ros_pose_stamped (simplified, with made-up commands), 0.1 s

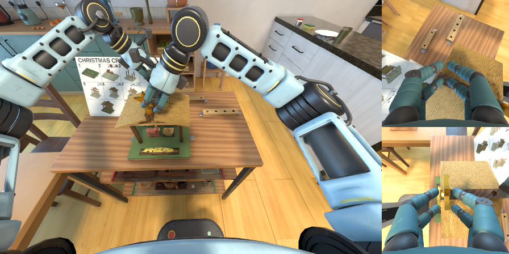R 448 107 279, 4 54 -84, 100 -2 3, 23, tips 19 -19 131, 19 20 131, -19 20 131, -19 -19 131. L 605 115 277, 23 -49 -84, -91 -42 0, 5, tips 19 10 131, 19 -11 131, -19 -11 131, -19 11 131. Base. Head -2 50. Camera 131 -2 537, 64 -2 -77, -3 -100 0
right_pose: {position: {x: 0.4483, y: 0.1074, z: 0.2788}, orientation: {x: -0.681, y: -0.675, z: -0.213, w: 0.187}}
right_gripper: {position: 0.0227}
right_thumb: {thumb_x: 0.0186, thumb_y: -0.0191, thumb_z: 0.1307}
right_index: {index_x: 0.0186, index_y: 0.0198, index_z: 0.1308}
right_middle: {middle_x: -0.0186, middle_y: 0.0196, middle_z: 0.1309}
right_ring: {ring_x: -0.0186, ring_y: -0.0190, ring_z: 0.1309}
left_pose: {position: {x: 0.6050, y: 0.1152, z: 0.2765}, orientation: {x: 0.809, y: -0.515, z: 0.239, w: 0.152}}
left_gripper: {position: 0.0051}
left_thumb: {thumb_x: 0.0185, thumb_y: 0.0104, thumb_z: 0.1308}
left_index: {index_x: 0.0186, index_y: -0.0108, index_z: 0.1314}
left_middle: {middle_x: -0.0186, middle_y: -0.0114, middle_z: 0.1312}
left_ring: {ring_x: -0.0186, ring_y: 0.0110, ring_z: 0.1314}
base: {forward: 0.0000, left: 0.0000, turn_left: 0.000}
head: {pan: -0.033, tilt: 0.874}

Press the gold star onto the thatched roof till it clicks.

right_pose: {position: {x: 0.4487, y: 0.1073, z: 0.2788}, orientation: {x: -0.681, y: -0.675, z: -0.213, w: 0.187}}
right_gripper: {position: 0.0226}
right_thumb: {thumb_x: 0.0186, thumb_y: -0.0190, thumb_z: 0.1307}
right_index: {index_x: 0.0186, index_y: 0.0197, index_z: 0.1309}
right_middle: {middle_x: -0.0186, middle_y: 0.0197, middle_z: 0.1308}
right_ring: {ring_x: -0.0186, ring_y: -0.0193, ring_z: 0.1310}
left_pose: {position: {x: 0.6054, y: 0.1150, z: 0.2774}, orientation: {x: 0.809, y: -0.515, z: 0.238, w: 0.152}}
left_thumb: {thumb_x: 0.0185, thumb_y: 0.0107, thumb_z: 0.1309}
left_index: {index_x: 0.0186, index_y: -0.0112, index_z: 0.1305}
left_middle: {middle_x: -0.0186, middle_y: -0.0116, middle_z: 0.1312}
left_ring: {ring_x: -0.0186, ring_y: 0.0111, ring_z: 0.1315}
base: {forward: 0.0000, left: -0.0002, turn_left: 0.000}
